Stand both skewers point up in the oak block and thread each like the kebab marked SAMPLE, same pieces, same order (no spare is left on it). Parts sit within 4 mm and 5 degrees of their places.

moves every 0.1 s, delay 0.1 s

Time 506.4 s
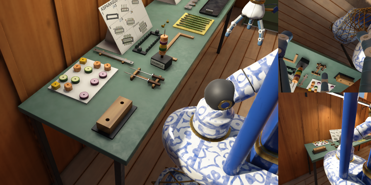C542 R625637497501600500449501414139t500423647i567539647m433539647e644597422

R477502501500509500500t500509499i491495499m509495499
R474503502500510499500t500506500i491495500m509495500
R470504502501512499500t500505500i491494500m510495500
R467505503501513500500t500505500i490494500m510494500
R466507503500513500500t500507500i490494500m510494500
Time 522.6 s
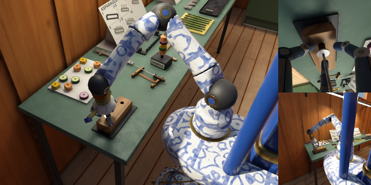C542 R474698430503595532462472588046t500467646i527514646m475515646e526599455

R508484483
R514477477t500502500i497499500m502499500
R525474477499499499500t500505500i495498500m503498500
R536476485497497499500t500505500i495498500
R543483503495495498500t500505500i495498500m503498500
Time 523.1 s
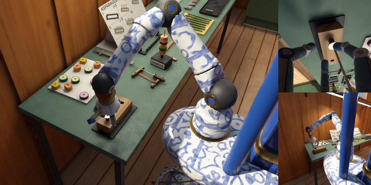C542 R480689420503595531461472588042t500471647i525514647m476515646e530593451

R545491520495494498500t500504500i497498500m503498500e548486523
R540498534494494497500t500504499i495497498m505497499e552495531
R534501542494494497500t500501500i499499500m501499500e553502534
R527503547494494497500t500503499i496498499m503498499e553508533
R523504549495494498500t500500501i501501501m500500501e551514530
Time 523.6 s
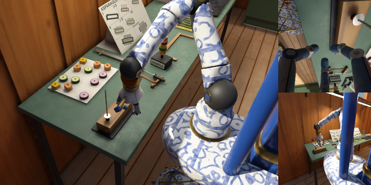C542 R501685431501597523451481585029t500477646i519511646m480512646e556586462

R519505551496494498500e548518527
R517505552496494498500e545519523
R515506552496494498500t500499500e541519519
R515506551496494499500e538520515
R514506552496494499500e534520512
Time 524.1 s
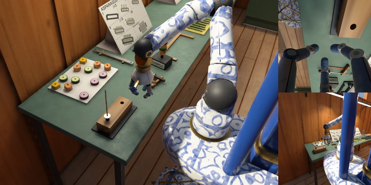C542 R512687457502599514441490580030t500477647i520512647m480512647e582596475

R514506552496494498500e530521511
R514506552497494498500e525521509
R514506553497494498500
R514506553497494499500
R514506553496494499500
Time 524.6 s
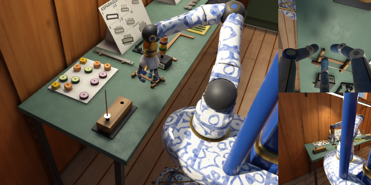C542 R521690484503600505432498574030t500477647i520512647m480512647e597607480

R514506552496494498500e508520508
R513506552497494498500e503520509
R512506548498495498500e500517508
R511504541498496499500
R508503530499497499500
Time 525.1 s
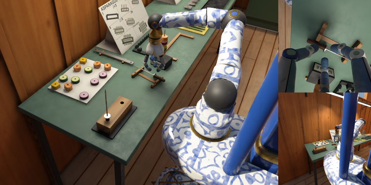C542 R530693510504600497425505566030t500477647i520512647m480512647e602617484

R504502519500498499500
R501501508500499499500
hold
hold
hold
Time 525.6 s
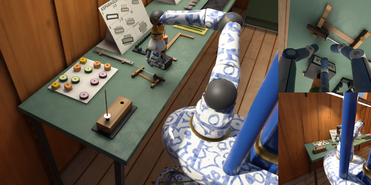C542 R532694519505600495423507563030t500477647i520512647m480512647e600620486

hold
R500504499499500498500
R501509496498500496500
R503517492495500493500e485499503
R505523489493500491500e480500504
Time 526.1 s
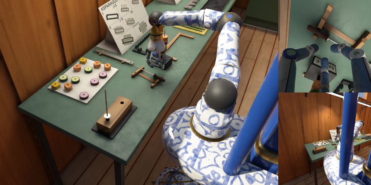C542 R533696518508599494423510563030t500477647i520512647m480512647e599621487

R505525489494500491500e482505505
R505524491495500494500e487506504
R505519493497500497500e492502502
R505513495e497498500
R504508496
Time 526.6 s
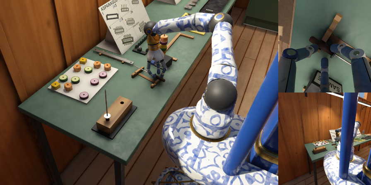C542 R535708513520597484425526561030t500477647i520512647m480512647e591622489

R504506497
R502504499t500502500
Rt500503499
hold
Rt500501500i496497500m505497500
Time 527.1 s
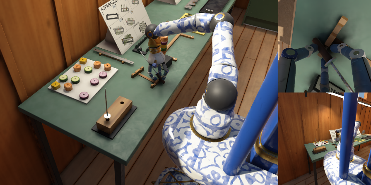C542 R537711512520597484425526561031t500476647i520512647m480512647e592622488

Rt500501500
Ri495497500m505497500
Ri495497500m505497500
Ri495497500m505497500
Ri495497500m505497500
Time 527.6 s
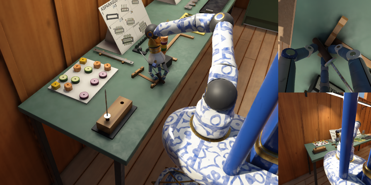C542 R537711512520597483425526561022t500475647i514508647m486508647e592622488

Ri498499499m502499499
Rt500507497i493496495m507495495
Ri494496496
Rm504496497
Rt500508498i495496497m504495497
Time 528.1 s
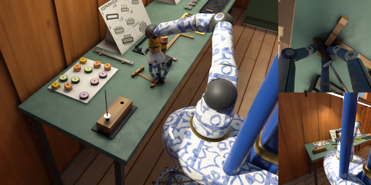C542 R537711512520597483425526561017t500476646i511507646m490507646e592622488

Rt500509497i494495496m505494496
Rt500510497i493494496m506493496
Rt500511496i492493495m507492495
Ri491493495m508492495
R500499500t500512495i490492494m509491494
R500497500
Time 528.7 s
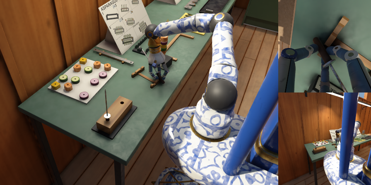C542 R537711512520597483425526561016t500476646i510507646m491507645e592622488

R499492500t500514495i489491493m510491494
R499485500t500513495i489491493m509492494
R498474498501499501500t500510496i493493495m506495496
R496463494500496502500i493492495
R491463487500491503500
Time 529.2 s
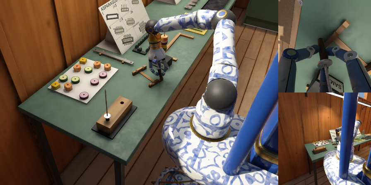C542 R536702511519597485424525560010t500479645i508506645m493503644e593618487

R486472481500486506500t500510495i491491493m507495495
R483482478499483507500t500512495i490489492m509494494
R482488476499482508500t500513494i488488491m511493493
R481491476499482508500t500511495i491490493m508495495
R482493476499482508500t500513495i489489492m509494494
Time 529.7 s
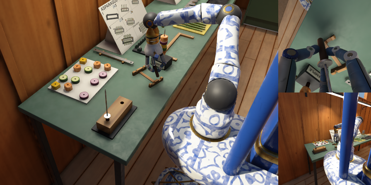C542 R528690501512599490408515537009t500479645i508505645m493503644e595610483

R482494476499482508500t500511495i491489493m507495495
R482495476499482508500t500509496i494491495m504497497e502505502
R482495476500483508500e501506503
R482495476500483508500i494490495
R482496475499482508500t500510496
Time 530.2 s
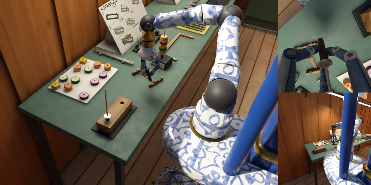C542 R517687489501600492400501505010t500479645i509506645m493504644e596611483

R482497476499482508500
R481498476499482508500m504497498
R481498476499482508500
R482499476499482508500e494512506
R482499476500482508500e493512506
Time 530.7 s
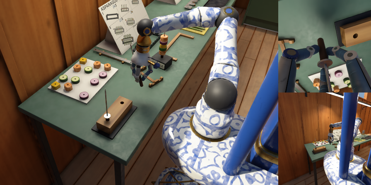C542 R507686476490599490405487472010t500479645i509505645m493504644e594614485

R482500476500482508500e491506504
R481500476499482508500e490497500
R482501476499482508500t500511495i493489493m505497497
R482502476499482508500t500513494i491488492m507496496
R483502477500483508500t500511495i493489493m505498497e488500501
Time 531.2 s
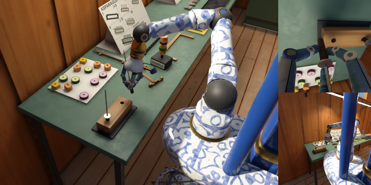C542 R496686464480597486422475443010t500479645i509505645m493504644e589616487

R484502479500485507500i494489494m503498498e488496500
R487502483500488506500i493489494m504498498e490500501
R491502489499491504500i493489494m503498498
R496500494499495502500
hold
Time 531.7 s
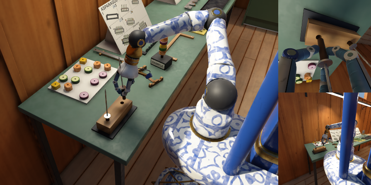C542 R489688455474595480439468427010t500479645i509505645m493504644e583617488

Rm503498499
R500500500
hold
R500501500501500501500
R499504500502500502500
R499507500504500504500
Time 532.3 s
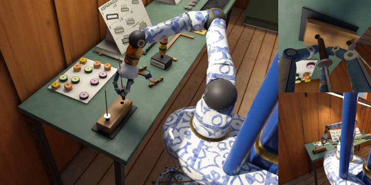C542 R489688455473594481440468426010t500479645i509505645m493504645e583617488

R498509500505500505500
R499510500505500505500t500512495i493488494m503498498
R500511500t500513493i491487492m505497496
R500511500501500502500t500515493i489486491m507495495
R500513500t500513494i491487492m505497497
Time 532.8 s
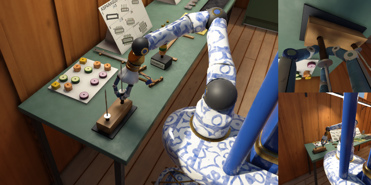C542 R488693455467594487442469424010t500480645i509505645m494504644e583616488

R500515500t500511495i493489494m501499499
R500514500e495500500
R500510500e496497499
R501504500t500513494i492488493m504497498
Rt500511495i493489494m502498499
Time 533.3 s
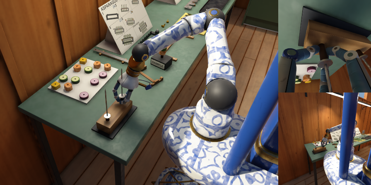C542 R488700455466593487442469424010t500480645i509505645m493505645e582617488

hold
R500500500
Rt500506497i496494497m501499499
R500499500t500501500i499500500m501500500
Rt500499500i501500500m499501500
R500498500t500498500i502500500m498501500
R500498500t500498500i502500500m498501500
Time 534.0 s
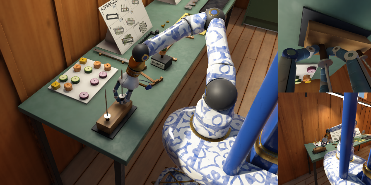C542 R488700455466593487442469424012t500479646i509507645m493505645e582617488

R500497500t500498500i503501500m497501500
R500497500t500491501i512507501m487507501
R500497500t500489501i514508501m481510501
R500497500i512507501m480511501
R500497500t500497500i507504500m491505500
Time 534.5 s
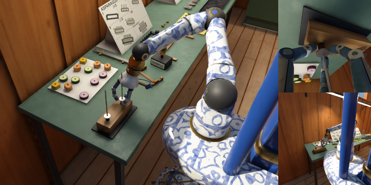C542 R488699455466593487442469424033t500470646i519511646m482511646e582617488

R502496502t500501500m498501500
R504493506t500503500
R508487512t500503500
R514479520
R513475530500503499500t500497500i504502500m498501500
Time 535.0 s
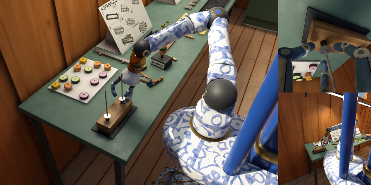C542 R490695458466593488442469424046t500469646i526515646m473516646e586616487

R504477539500509498500e514496496
R493484543500514496500e499496498
R485491542500517496500
R481496540500519496500
R480499540501519496500
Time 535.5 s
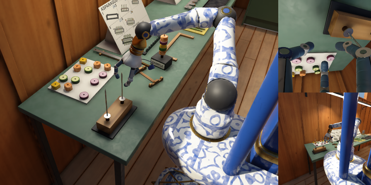C542 R491685477469595492429471436052t500466646i530517646m471517646e590613485

R480501539501519496500
R480503539501520496500
R480504539501520496500
R480506539501519496500
R480507539501519496500
